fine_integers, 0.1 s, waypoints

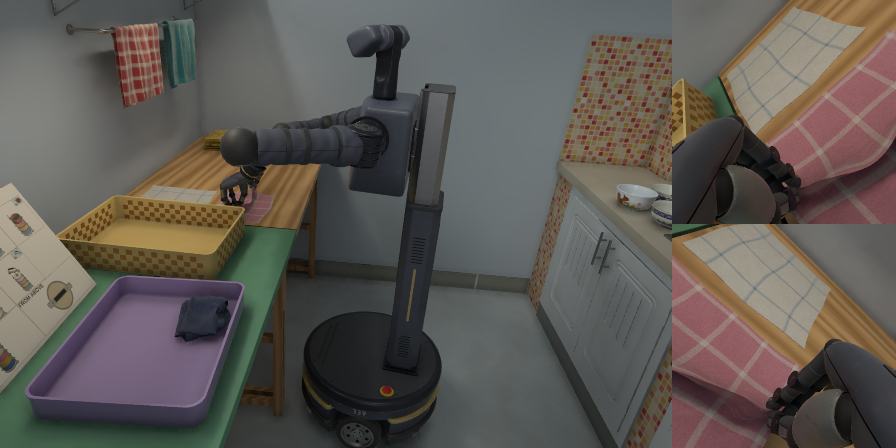R 514 -81 47, 1 0 -100, 98 22 1, 0, tips 15 38 124, 22 50 126, 4 48 125, -13 47 122, -28 49 109. L 490 121 47, 1 -1 -100, -100 4 -1, 0, tips 15 -38 123, 21 -50 125, 3 -48 124, -12 -47 122, -27 -49 110. Base. Camera -124 1442 679, 18 -88 -43, -97 -23 5
51398,-8092,4731,19643,24470,109,0,1540,3839,12362,2206,5025,12565,446,4761,12475,-1290,4746,12171,-2801,4901,10938,49028,12067,4690,21776,-22639,137,0,1451,-3811,12332,2111,-4977,12547,338,-4772,12433,-1231,-4700,12158,-2716,-4906,10965,0,0,0

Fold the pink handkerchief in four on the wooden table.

51401,-8097,5924,19750,24358,120,93,1641,5441,11750,2007,3879,12066,467,4436,12323,-1290,4738,12172,-2782,4970,10936,49048,12066,5885,21847,-22781,79,0,1712,-5354,11746,1943,-3815,12034,400,-4408,12241,-1231,-4693,12158,-2789,-5026,10959,1,0,-10
